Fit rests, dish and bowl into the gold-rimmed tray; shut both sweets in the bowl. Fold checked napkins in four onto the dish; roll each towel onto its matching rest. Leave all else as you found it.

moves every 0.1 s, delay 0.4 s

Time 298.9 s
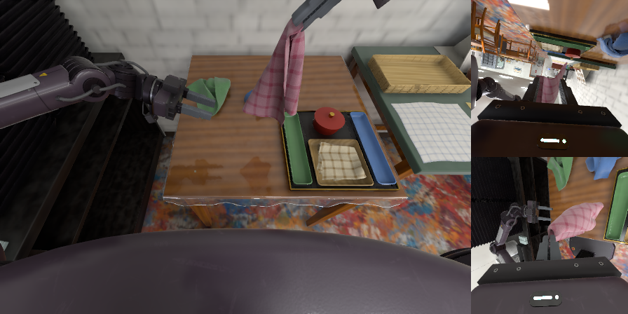C560 R525539330438578509579562503002e615509263 L487592336595530487510513599040e382551276 E500560

hold
hold
hold
hold
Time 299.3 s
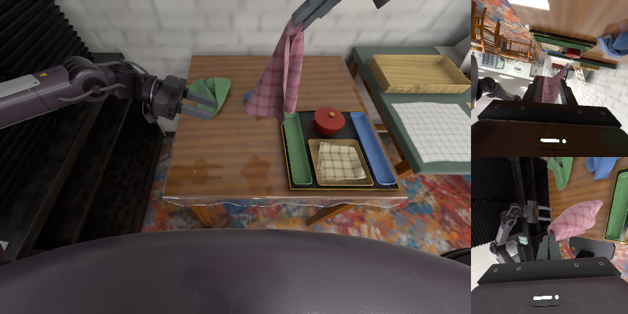C560 R525539330438578509579562503002e615509263 L487592336595530487510513599040e382551276 E500560

hold
hold
hold
hold
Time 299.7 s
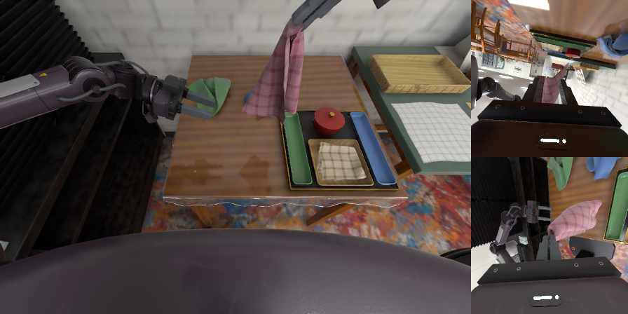C560 R525539330438578509579562503002e615509263 L487592336595530487510513599040e382551276 E500560

hold
hold
hold
hold
hold
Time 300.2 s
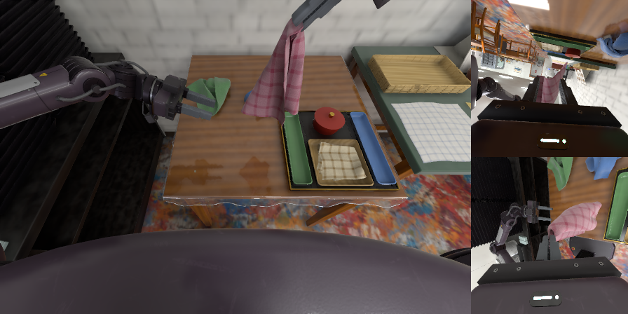C560 R525539330438578509579562503002e615509263 L487592336595530487510513599040e382551276 E500560

hold
hold
hold
hold
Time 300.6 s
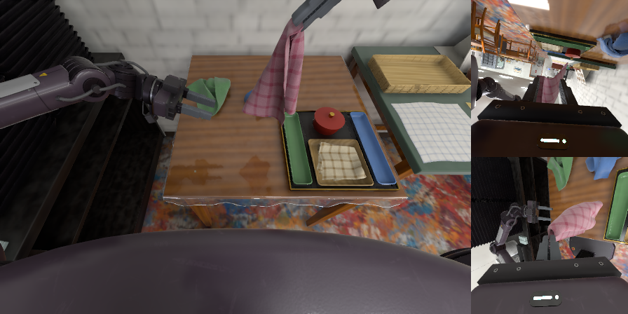C560 R525539330438578509579562503002e615509263 L487592336595530487510513599040e382551276 E500560

hold
hold
hold
hold
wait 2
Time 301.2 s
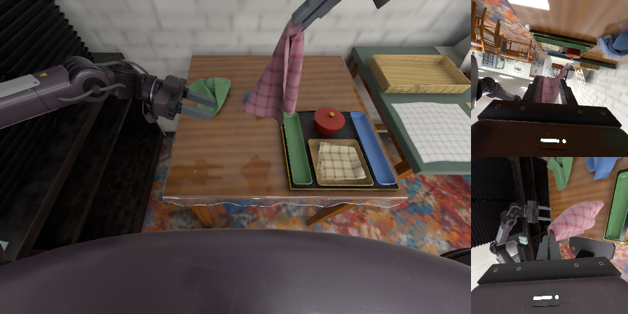C560 R525539330438578509579562503002e615509263 L487592336595530487510513599040e382551276 E500560

hold
hold
hold
hold
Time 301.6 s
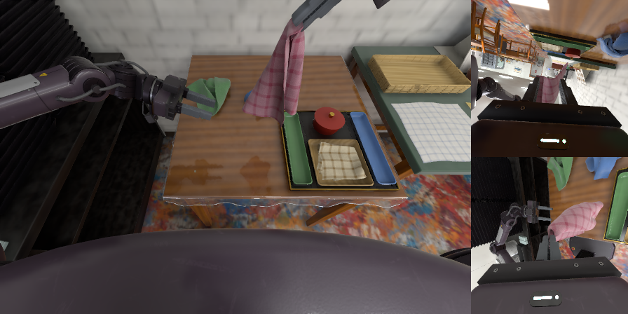C560 R525539330438578509579562503002e615509263 L487592336595530487510513599040e382551276 E500560

hold
hold
hold
hold
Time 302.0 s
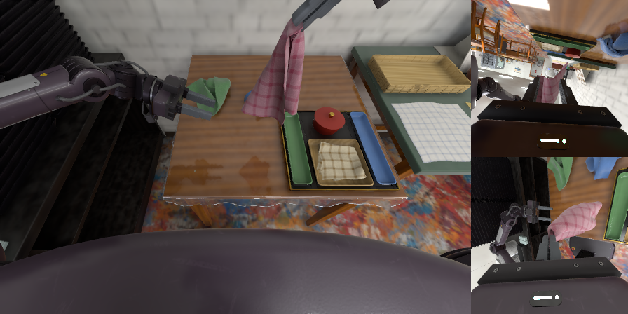C560 R525539330438578509579562503002e615509263 L487592336595530487510513599040e382551276 E500560

hold
hold
hold
hold
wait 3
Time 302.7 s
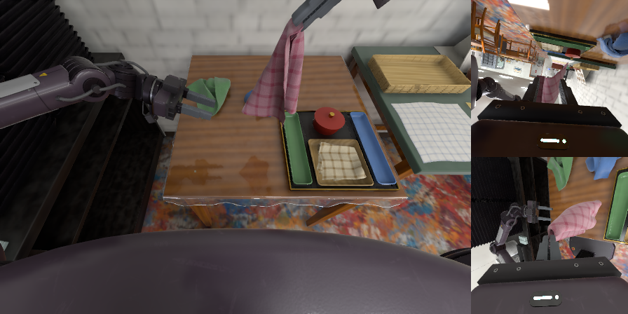C560 R525539330438578509579562503002e615509263 L487592336595530487510513599040e382551276 E500560

Le501511501
Le501518500
Re498497499 Le501519500
Le503518500
Le503516503
Le504517502
Le505519502
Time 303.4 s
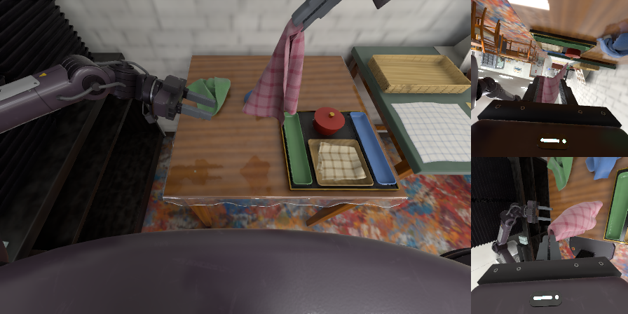C560 R525539330438578509579562503002e615508263 L487591336595530487510513599040e381554275 E500560

Le506520502
Le507520503
Le509522503
Le510522503
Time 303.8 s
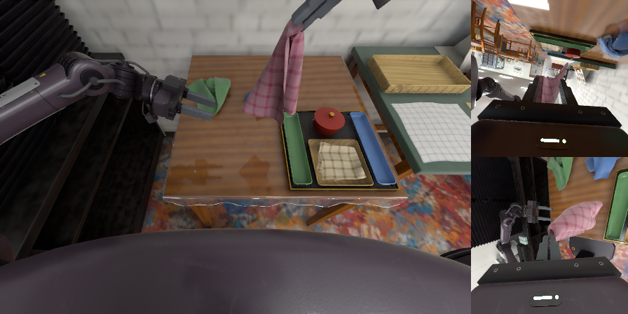C560 R525539330438578509579562503002e615508262 L487592336595530487510513599040e382562275 E500560

Le511521504
L501499499e512521504
Le514522504
Le516522505
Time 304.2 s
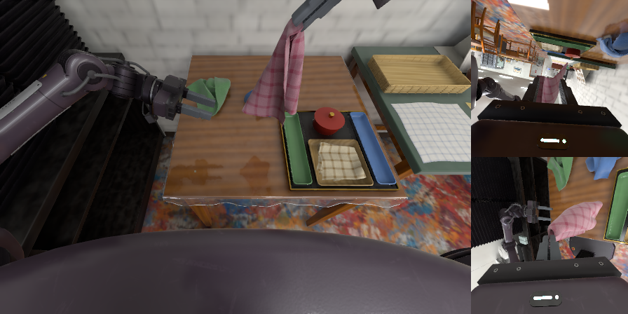C560 R525539330438578509579562503002e615508262 L487592336595530487510513599040e385571275 E500560

L500499498500500500494e517522505
L503498496500498501500e511518499
L507497493501494503500e502511493
L511496488502491505500e496509486
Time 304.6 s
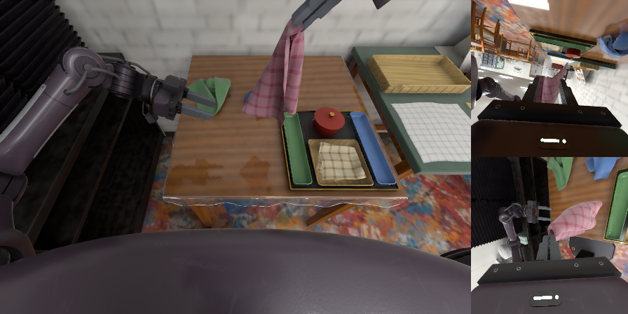C560 R525539330438578509579562503002e615508262 L487592336595530487510513599040e390581276 E500560

L514496484502487506500
L516495483503485506500
L517494484503485505500
L517494484503484504500
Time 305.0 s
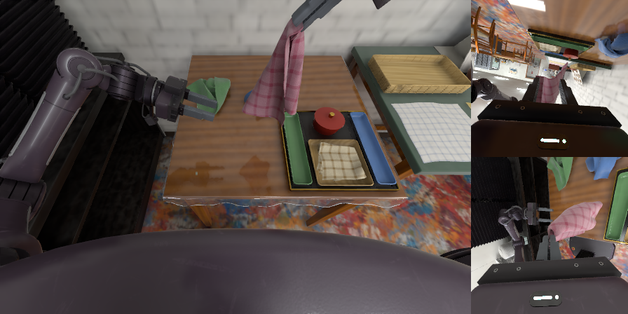C560 R525539330438578508579562503002e615508262 L489591334594533493503512599035e393588275 E500560

L517495484503484502500
R500500499 L516494483504485501500
L517494483504485501500
L516495487503486501500
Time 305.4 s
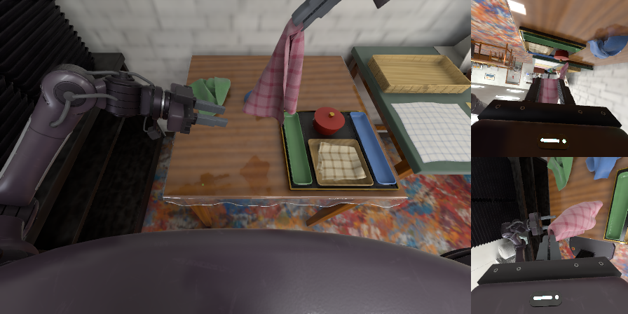C560 R525539330438578509579562503002e614508262 L496589328590541515480508598034e391592267 E500560

L513496492502489500500
L512497495501492500500e516513507
L512497495501493501500e541534506
L516496495500490501500e566547509
